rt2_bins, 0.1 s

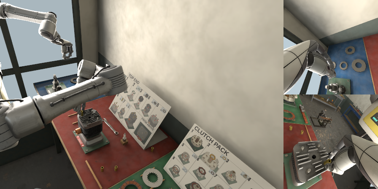R 428 46 1046, -1 1 -100, -76 -65 0, 7, tips 16 34 135, 16 68 136, 7 47 78, -11 45 69. L 504 439 1169, 0 0 -100, -87 -50 0, 0, tips 19 -45 122, 20 -58 123, 7 -47 74, -11 -45 65. Base. Camera 155 -748 1757, 53 62 -58, 80 -59 11

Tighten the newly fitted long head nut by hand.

0 128 128 128 127 128 167 237 128 128 128 128 128 128 128 128 128 128 128 128 128 128 128 128 128 128 255 128 128 128 128 128 128 128 128 128 128 128 128 128 128 128
